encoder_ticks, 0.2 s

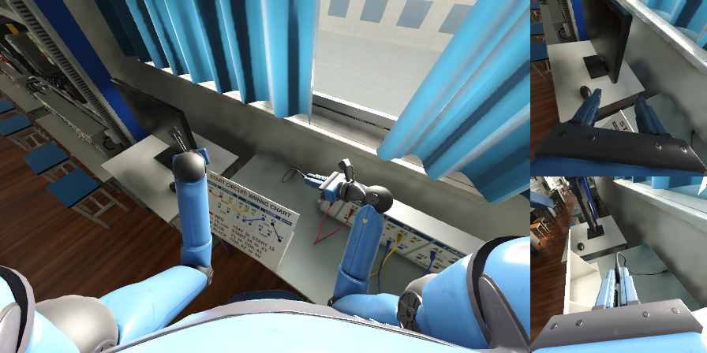R joints 22 -2 134 -126 90 -42, 493 -186 317, 67 60 -44, 67 -74 0, 11. L joints -9 16 134 156 98 14, 574 226 382, 77 28 -57, 34 -94 0, 60. Torso joints 708. Base. Camera 105 -4 847, 61 -3 -79, -5 -100 0
2293,2024,3577,610,3071,1574,11,1943,2229,3572,3826,3161,2211,60,708,0,0,2048

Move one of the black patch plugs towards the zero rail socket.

2294,2024,3577,611,3071,1573,0,1943,2229,3573,3826,3162,2211,60,708,-1,0,2048
